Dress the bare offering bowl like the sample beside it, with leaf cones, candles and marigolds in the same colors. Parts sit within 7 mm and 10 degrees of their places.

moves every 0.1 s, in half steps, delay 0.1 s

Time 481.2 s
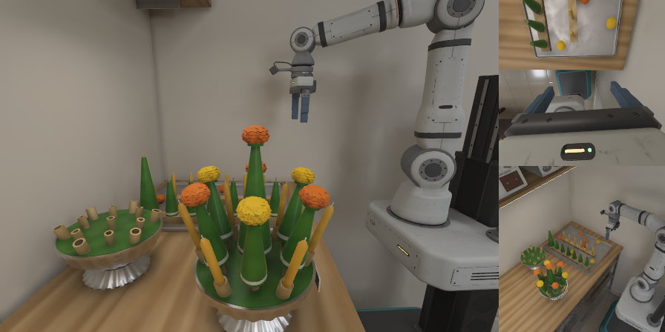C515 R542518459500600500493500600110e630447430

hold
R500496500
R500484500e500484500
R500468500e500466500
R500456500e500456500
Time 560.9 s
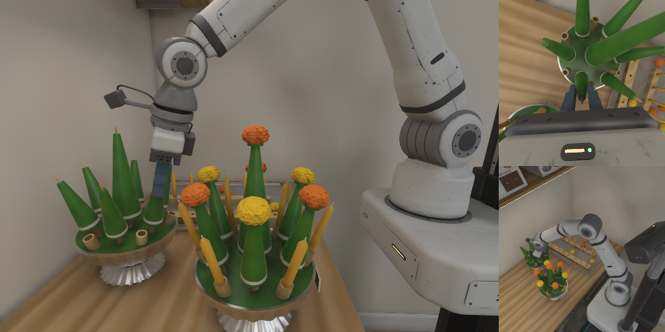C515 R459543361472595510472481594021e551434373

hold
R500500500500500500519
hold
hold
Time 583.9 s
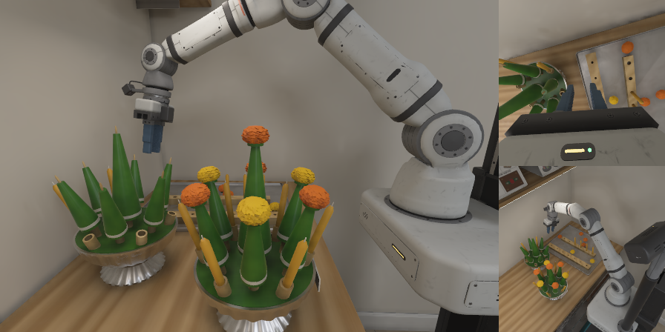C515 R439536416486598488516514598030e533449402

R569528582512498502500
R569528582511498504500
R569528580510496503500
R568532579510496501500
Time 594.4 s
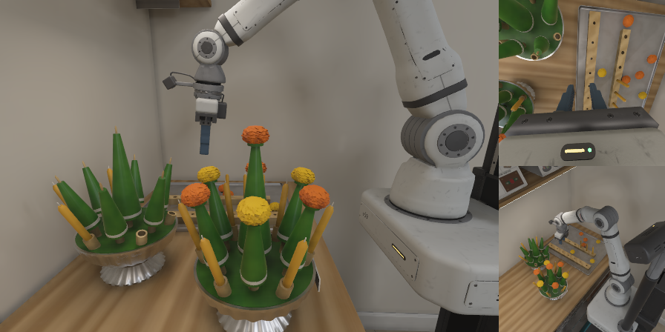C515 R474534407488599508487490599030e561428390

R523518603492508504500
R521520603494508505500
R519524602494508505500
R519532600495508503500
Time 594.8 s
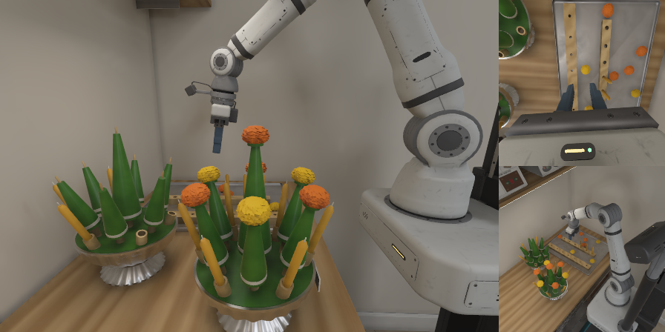C515 R479538430485599503493495600030e561429399

R519542596495508503500
R515558580497506503500
R511570560497504503500
R506564533
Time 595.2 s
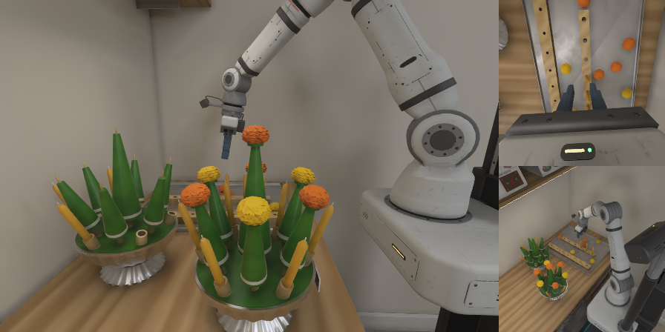C515 R482549448483598500498499600030e558433410

R503548511500502500500
R502524501
R501508498
hold
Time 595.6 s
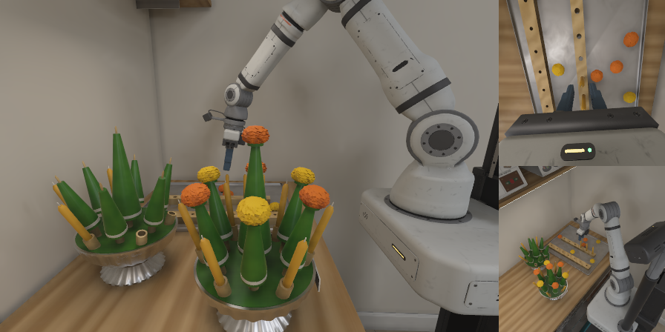C515 R483557451483598500499500600030e553438415

hold
hold
R500516500502500501492
R500534500
R500546500
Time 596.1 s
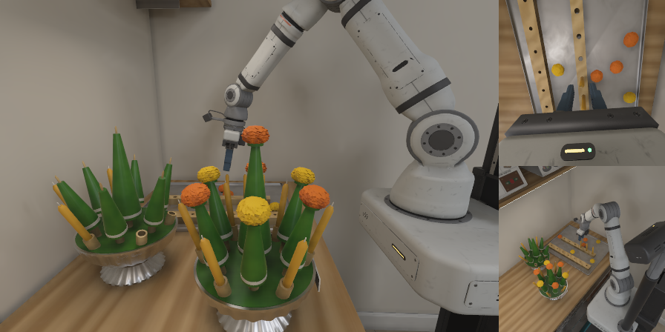C515 R483558451482598500499500600030e552438415

R500546500
R502538501
R502528501
R500514500
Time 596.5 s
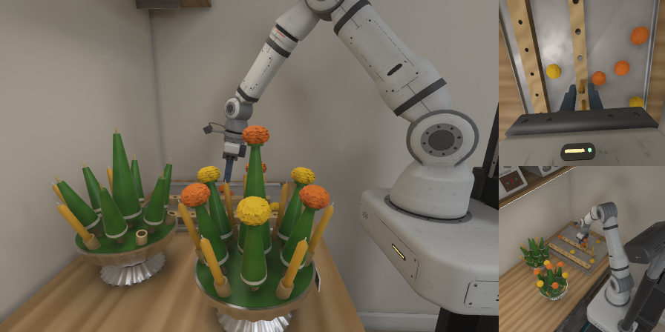C515 R483568451482598501499499600022e548442418

hold
hold
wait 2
R502500501500500500488
hold
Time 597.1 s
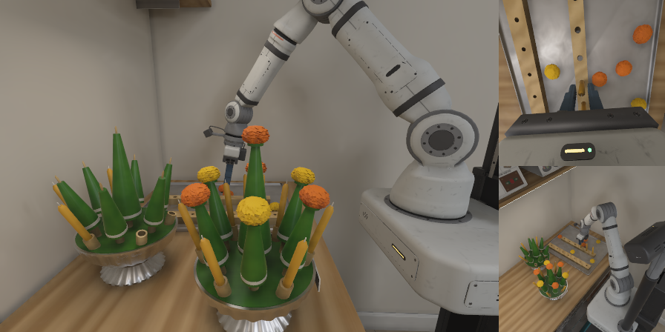C515 R483570451482598501499499600022e547443418

hold
hold
R500486500
R500460500
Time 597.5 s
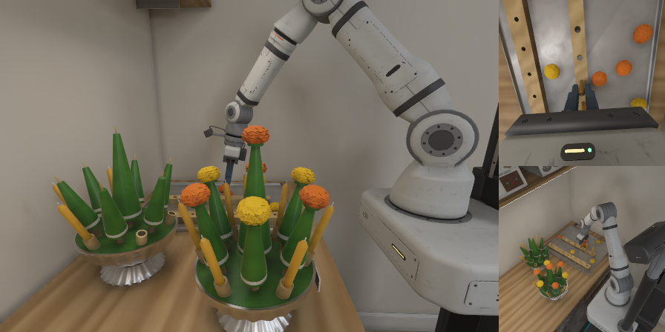C515 R483570451482598501499499600011e547443418

R494432492497498501500
R484412476495498503500
R472412456492496504500
R459422435490496505500
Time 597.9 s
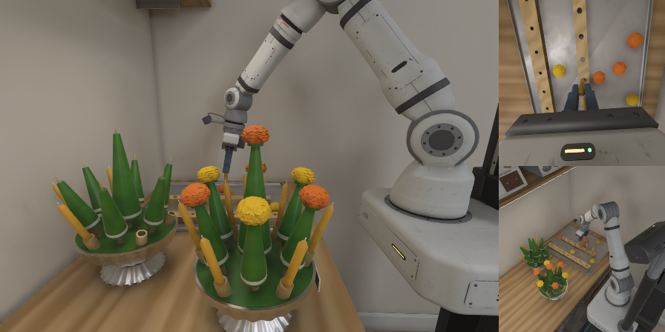C515 R482557449481598499498501600011e553438414

R449438421486494506500
R441450413484492505500
R440460408483492507500
R439464406483492507500
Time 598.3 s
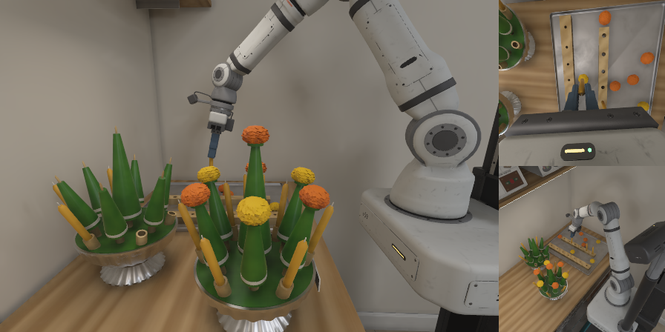C515 R471543433478597489493510599011e555434407

R439468406483492507500
R439472406481492507500
R441480406482494509500
R442494409485494508500
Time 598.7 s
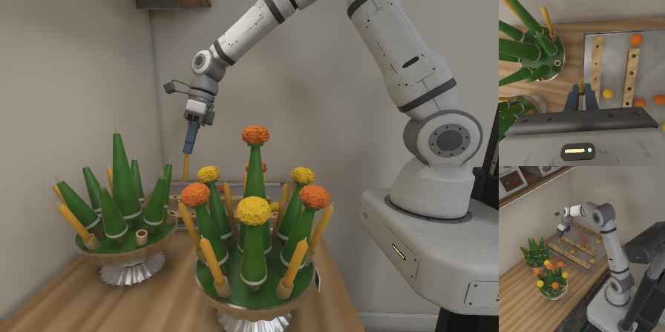C515 R458536413474594476487522597011e551435401

R456514426488494505500
R474532456492498504500
R489530482
R497514495
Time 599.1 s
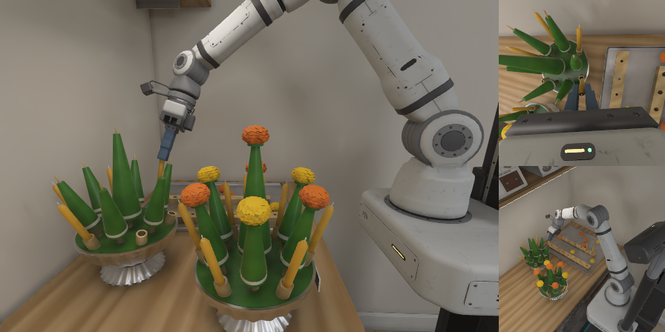C515 R449538397472590467483529594011e545439398

R501504498
hold
hold
hold
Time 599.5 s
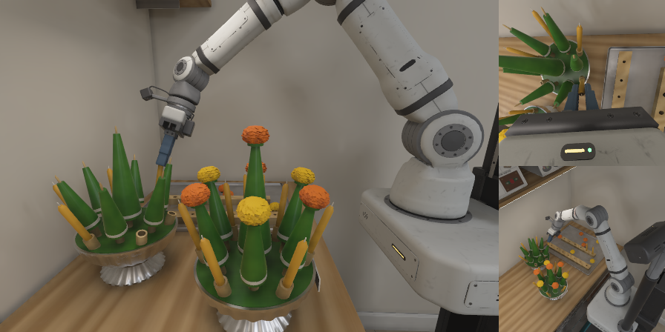C515 R449540396471590467483529594011e544439398

R501504498499498497500
R501510496
R499512496
R499510496
R499514496
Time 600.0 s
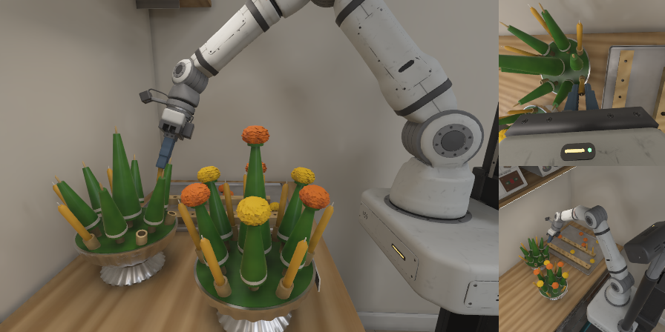C515 R449542396472590466483530594011e543440398

R498520493
R498522493
R498520493
R497516495
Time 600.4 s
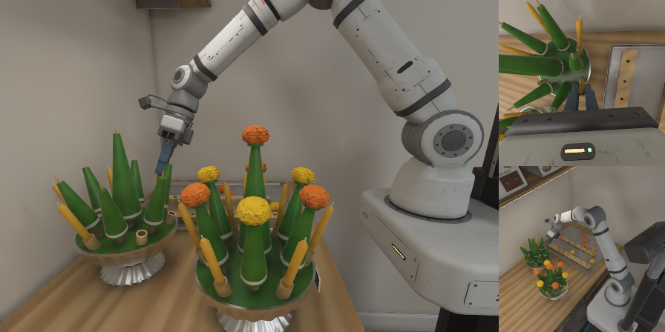C515 R448545394472590466483530594011e541441398

R499512496
hold
R501504498
hold
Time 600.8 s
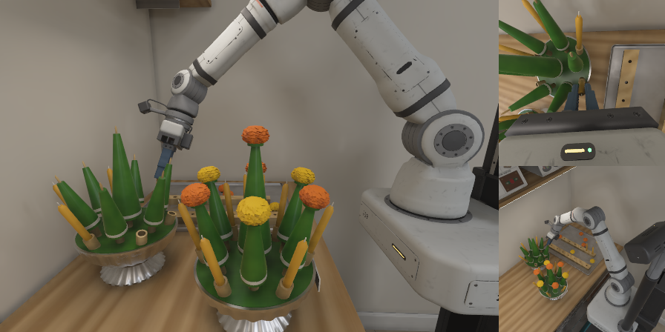C515 R448548394472590466483530594011e540442398

hold
R501504498498500499519
hold
hold
R500500500
